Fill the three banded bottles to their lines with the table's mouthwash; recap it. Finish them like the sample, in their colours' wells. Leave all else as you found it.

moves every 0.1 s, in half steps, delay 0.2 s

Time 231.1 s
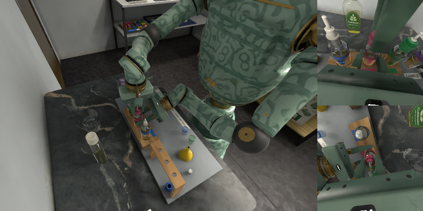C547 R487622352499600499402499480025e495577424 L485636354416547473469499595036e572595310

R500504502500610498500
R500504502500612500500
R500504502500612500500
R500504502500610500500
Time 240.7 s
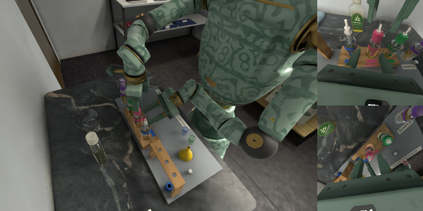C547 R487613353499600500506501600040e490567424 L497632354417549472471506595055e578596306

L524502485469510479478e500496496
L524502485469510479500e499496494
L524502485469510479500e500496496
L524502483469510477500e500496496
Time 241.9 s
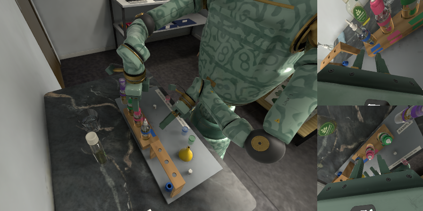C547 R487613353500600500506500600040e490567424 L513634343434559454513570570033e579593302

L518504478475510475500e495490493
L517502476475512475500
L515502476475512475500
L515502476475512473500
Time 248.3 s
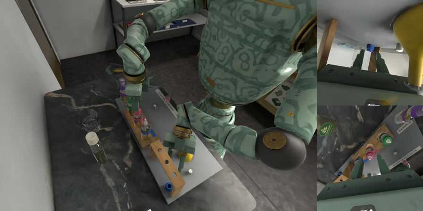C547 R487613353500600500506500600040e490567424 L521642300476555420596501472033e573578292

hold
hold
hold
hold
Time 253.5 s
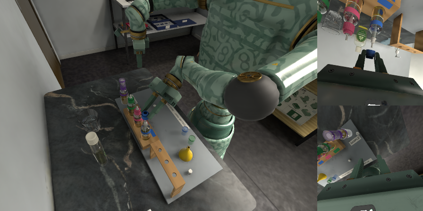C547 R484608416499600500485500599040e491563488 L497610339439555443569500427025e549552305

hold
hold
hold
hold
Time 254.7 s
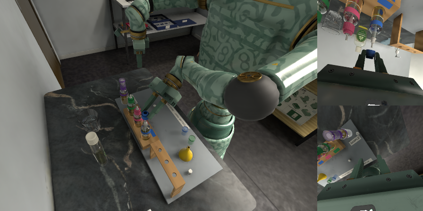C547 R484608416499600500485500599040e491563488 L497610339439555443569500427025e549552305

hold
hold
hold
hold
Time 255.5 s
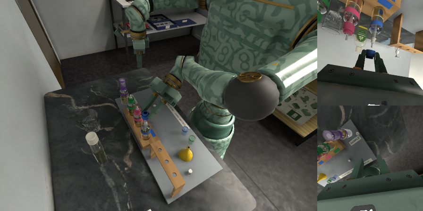C547 R484608416499600500485500599040e491563488 L497610339439555443569500427025e549552305

hold
hold
hold
hold
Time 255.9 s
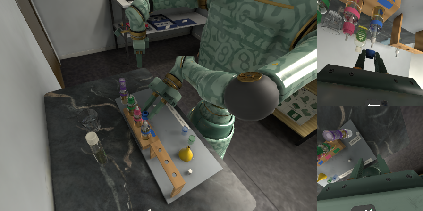C547 R484608416499600500485500599040e491563488 L497610339439555443569500427025e549552305

hold
hold
hold
hold
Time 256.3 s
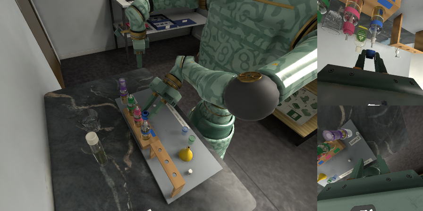C547 R484608416499600500485500599040e491563488 L497610339439555443569500427025e549552305

hold
hold
hold
hold
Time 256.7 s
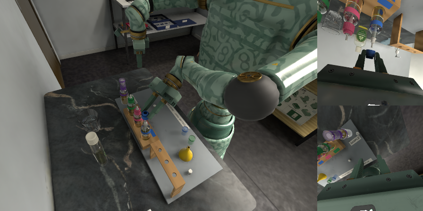C547 R484608416499600500485500599040e491563488 L497610339439555443569500427025e549552305

hold
hold
hold
hold
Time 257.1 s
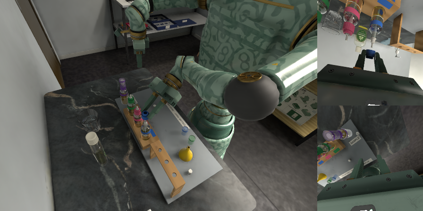C547 R484608416499600500485500599040e491563488 L497610339439555443569500427025e549552305

hold
hold
hold
hold
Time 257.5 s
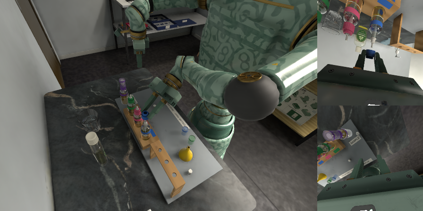C547 R484608416499600500485500599040e491563488 L497610339439555443569500427025e549552305

hold
hold
L500500500
L502506500
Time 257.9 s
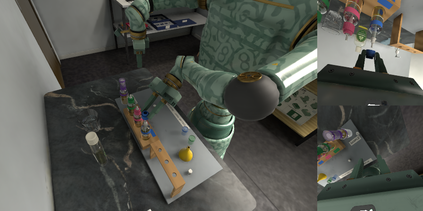C547 R484608416499600500485500599040e491563488 L497610339439555443569500427025e549552305

L502516500
L502526500
L502532500
L502534500
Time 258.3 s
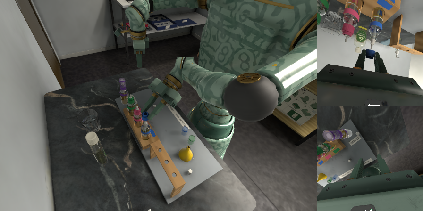C547 R484608416499600500485500599040e491563488 L497612339439555443569501427025e549554306

L502532500
L502526500
L500518500
L500510500
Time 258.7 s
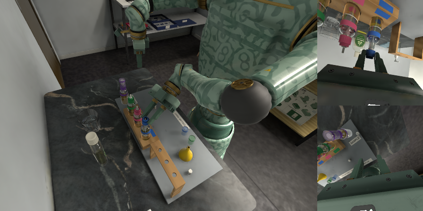C547 R484608416499600500485500599040e491563488 L497619338439555443569501427025e549558307

hold
hold
hold
hold
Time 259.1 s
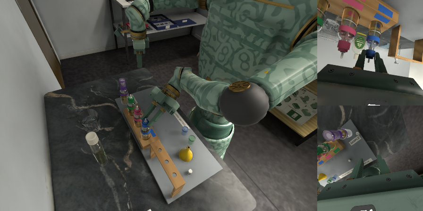C547 R484608416499600500485500599040e491563488 L497621338439555443569500427025e549559307

hold
L502502500500500500515
hold
hold
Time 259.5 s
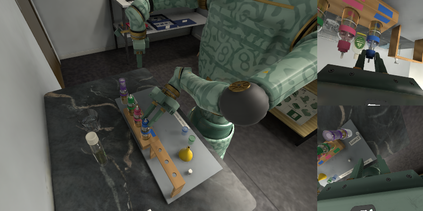C547 R484608416499600500485500599040e491563488 L497621338439555443569500427025e549559307

hold
L502498500502500498500
L500500500511500489500
L498502498520500480500
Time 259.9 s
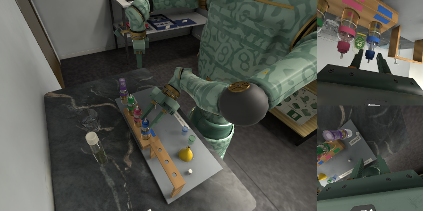C547 R484608416499600500485500599040e491563488 L497621338439555443569500427040e549559307

L500504498523500475500
L500504500523500475500
L500502500524500477500
L500502500526500477500
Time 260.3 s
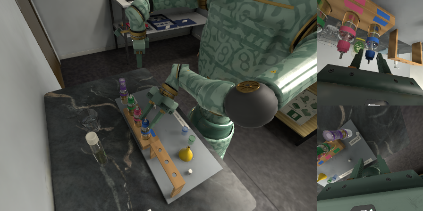C547 R484608416499600500485500599040e491563488 L497622338449571451569500427040e551555303

L500502500525500475500
L500500500523500475500
L500500500523500475500
L502500500525500475500
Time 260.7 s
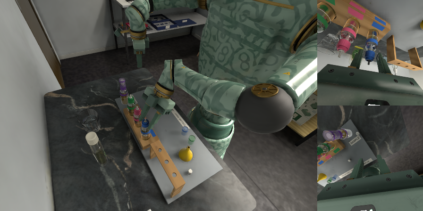C547 R484608416499600500485500599040e491563488 L496623338463586465569500427040e554553298

L502500500526500477500
L502500500524500477500
L502500502523500475500
L500498504523500475500
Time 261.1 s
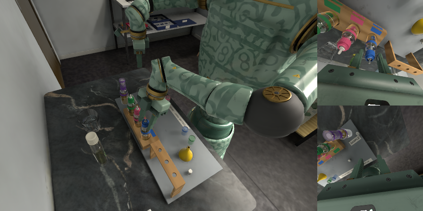C547 R484608416499600500485500599040e491563488 L496623338482597484569500427040e556553296

L500498502522500479500
L502498502518494484500
L502498500511456491500
L500498500504416498500
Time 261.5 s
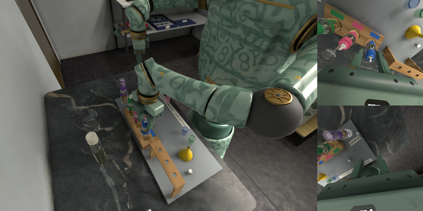C547 R484608416499600500485500599040e491563488 L496623339497600498569501428040e555554297

L500498500500396500500
L502500500500394500500e494474501
L500498500500394500500
L500498500500394500500
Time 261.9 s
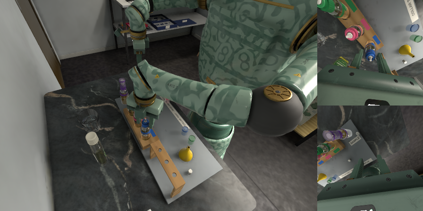C547 R484608416499600500485500599040e491563488 L496622339500600501598500481040e554550297

L500498500500394500500
L502498502500394500500
L502500502500394500500
L500498500500394500500
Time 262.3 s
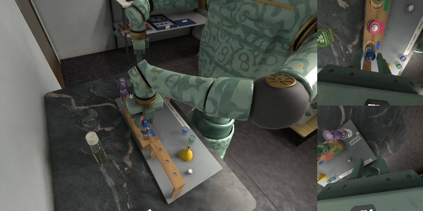C547 R484608416499600500485500599040e491563488 L496623338500600500583500556040e553546298

L500498500502394500500e495472507
L500498500502394500500
L500498500500394500500
L502500502500394500500
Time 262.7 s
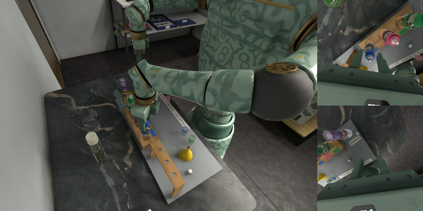C547 R484608416499600500485500599040e491563488 L496622338500600501518499598040e552540299

L502498500500394500500
L502498500502394500500
L500498502502394500500
L500500502500394500500e488472519
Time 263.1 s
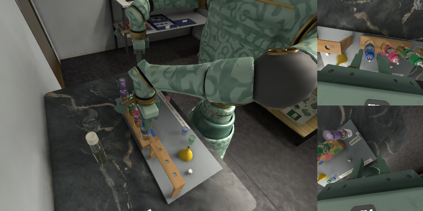C547 R484608416499600500485500599040e491563488 L496623338500600501442499582040e551535301

L500498500500392500500
L500498500500400500500
L502498500500438500500
L500498502500478500500
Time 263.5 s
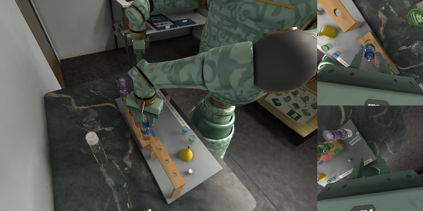C547 R484608416499600500485500599040e491563488 L496623338500600501401500516040e549529305

hold
hold
L502500500
L502500500500500500478
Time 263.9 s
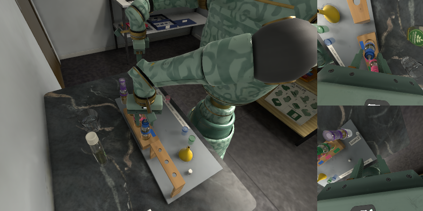C547 R484608416499600500485500599040e491563488 L496622339500600500400500497040e549529306

hold
hold
hold
hold
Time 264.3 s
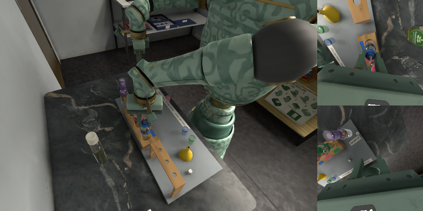C547 R484608416499600500485500599040e491563488 L496623339500600500400500497026e549529305

hold
L502498500500500500490
hold
hold
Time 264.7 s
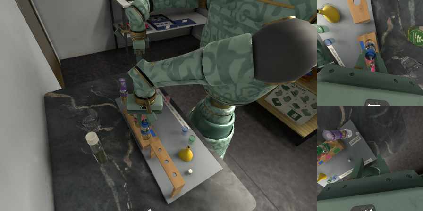C547 R484608416499600500485500599040e491563488 L496623339500600500400500498026e549529305

R507508473493494509514
R512518446486488518500e503542473
R518524429483486524500
R519524423481486526500
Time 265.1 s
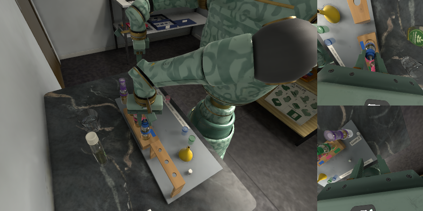C547 R485610413495600496482503598054e491567485 L496623339500600500400500497026e549529305

R519524421479484529500
R519524421481484530500
R521522421481484530500
R521522421481484530500
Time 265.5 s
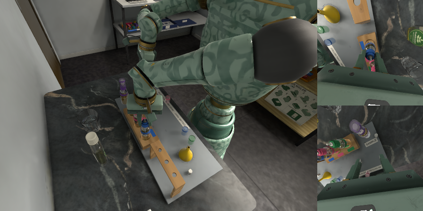C547 R488615396477596482470511595054e493579475 L496623339500600500400500497026e549529305

R521522421484486532500
R521522421484486532500
R521520421486486532500
R521520421486486534500
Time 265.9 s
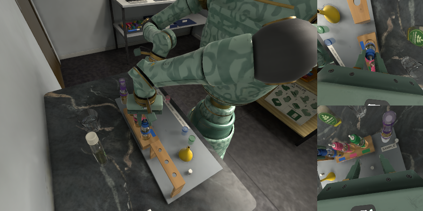C547 R492620379459585468457513589054e498590464 L496623339500600500400500497026e549529305

R521520423486486534500
R521520423486488534500
R521520423488488536500e517516442
R519522423488490536500e515508438
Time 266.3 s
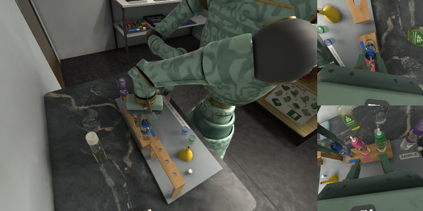C547 R496625362444570455446510583054e504597453 L496623338500600500400500497026e549529305

R513524422490490533500e515504436
R503526425491492527500e515500438
R483530436494494517500e508492447
R466532448e499486458
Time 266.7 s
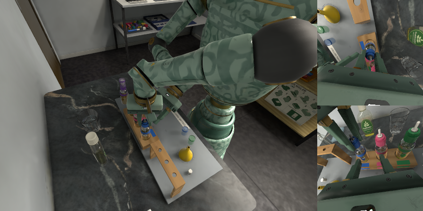C547 R499630345432551447439502579054e507598439 L496623338500600500400500497026e549529305

R470524469e495488472
R482512486e496492486
R492504497e498496496
Re498498498
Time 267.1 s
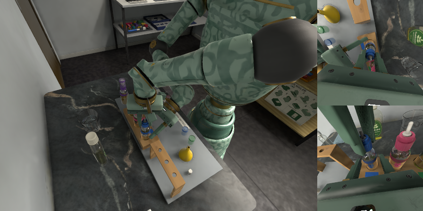C547 R494636336431546444437500578054e507596433 L496623338500600500400500497026e549529305

hold
R500500500500500500475
hold
hold
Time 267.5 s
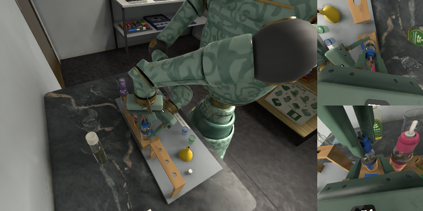C547 R493636336431546444437500578053e507596432 L496623338500600500400500497026e549529305

hold
hold
R500498502500500500492
hold
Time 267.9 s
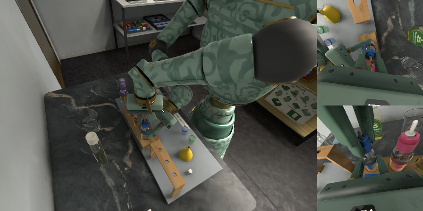C547 R493636336431546444437500578036e507596432 L496623338500600500400500497026e549529305

hold
hold
hold
hold
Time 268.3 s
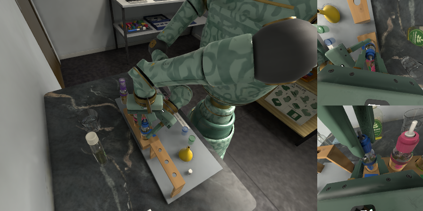C547 R493636336431546444437500578036e507596433 L496622339500600501400500497026e549529305

hold
hold
hold
hold
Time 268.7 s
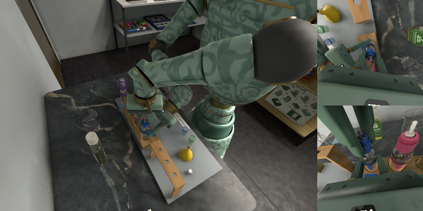C547 R493636336431546444437500578036e507596433 L496622339500600501400500497026e549529305

hold
hold
L500500500
L502502500500508500500
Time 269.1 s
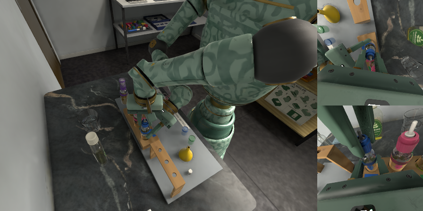C547 R493636336431546444437500578036e507596433 L496622339500600501400500497026e549529305

R502498500 L502502500500546500500
L502502500500588500500
L502502500500608500500e505526487
L500502500498612500500
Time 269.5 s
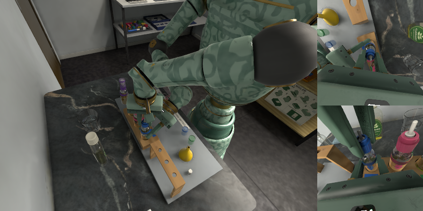C547 R493636336431546444437500578036e507596432 L496623339500600501402500520026e550532303

L500502500498612502500
L500502500500612502500
L500502500500612500500
L500502500498612500500
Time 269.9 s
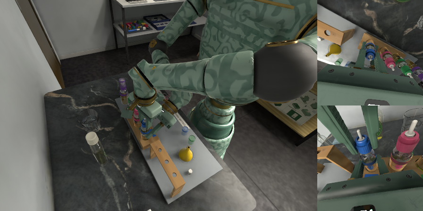C547 R493636336431546444437500578036e507596433 L497623339500600501448499586026e551537300

L500502502498612502500
L500502500498614502500e505522493
L500502500500614502500
L498502500500612502500
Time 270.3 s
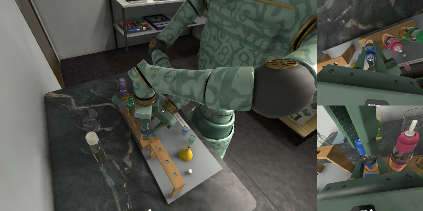C547 R493636336431546444437501578036e507596433 L497623338500600501528499596026e553543299

L500502502498612502500
L500502502498612502500
L500502502500612502500
L500504502500612502500e506520497
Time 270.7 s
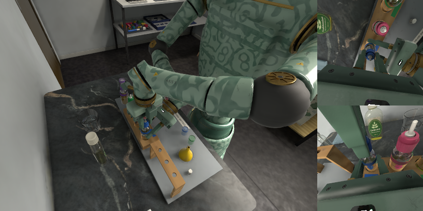C547 R493636336431546444437500578036e507596433 L497623338500600500590499544026e554548298

L500504502500612502500
L500504502500614502500
L500504502502614502500
R500498500 L500504502502612502500
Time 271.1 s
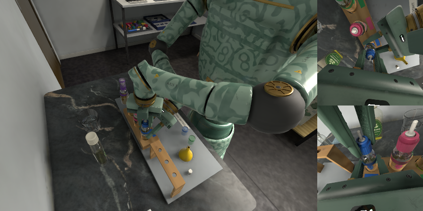C547 R493636336431546445437500578036e507596432 L497623338500600500593500464026e555552298

L502504502502612502500
L502504502502612500500
L502504502502612500500
L502504502502612500500
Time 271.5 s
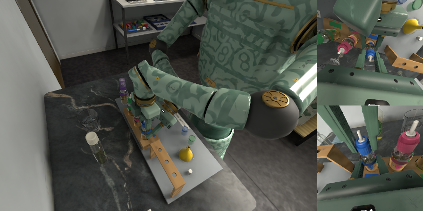C547 R493636336431546445437499578036e507596432 L496623338500600500536500407026e556557298

L502504502502614500500e506516499
L502504500502606500500
L502504500502566500500
L502502500502518500512
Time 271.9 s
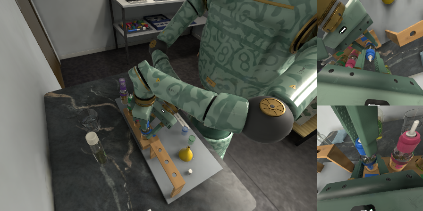C547 R493636336431547445437499578036e507596432 L496623339500600500455500410026e556560298

L502502500502462500500
L502502500500418500500
L502500502500398500500
L500498504500396502500
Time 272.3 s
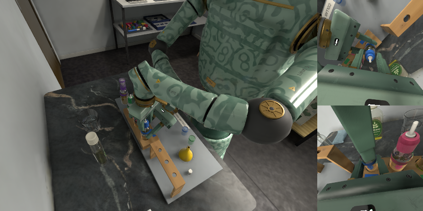C547 R493636336431546444437500578036e507596432 L496624338500600500457500410038e556560298

L500498502500396502500
L500498500500396500500
L502498500502396500500
L500498500500396500500
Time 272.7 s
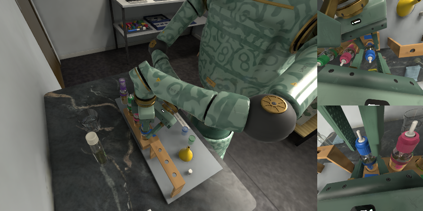C547 R493636336431546444437500578036e507596433 L496624339499600500533501406038e556557297

L500498500500396500500e494476501
L500500502500396500500
L500498502500396500500
L502498500500396500500
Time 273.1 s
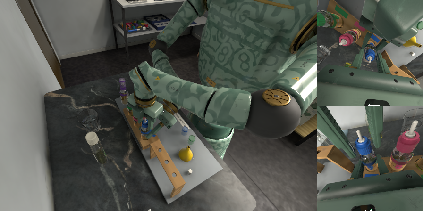C547 R493636336431546444437500578036e507596432 L496623338500600500590501456038e555552297

L502498500500396500500
L500498502502396500500
L500498502502396500500
L500498500500396500500e491474507
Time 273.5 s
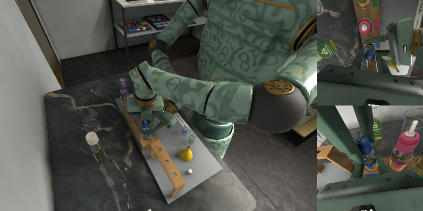C547 R493636336431546444437500578036e507596432 L497623338500600500595500531038e554548298

L500500500500396500500
L500498502500396500500
L502498502502396500500
L502498500502396500500
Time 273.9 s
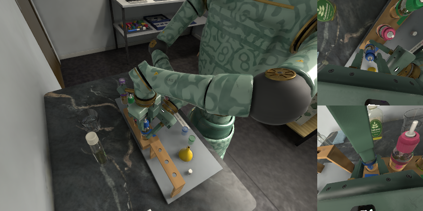C547 R493636336431546444437500578036e507596432 L496624339499600500546500589038e552543299

L502500500500396500500
L500498502500396500500e489472513
L500498502502398500500
L500498500502398500500
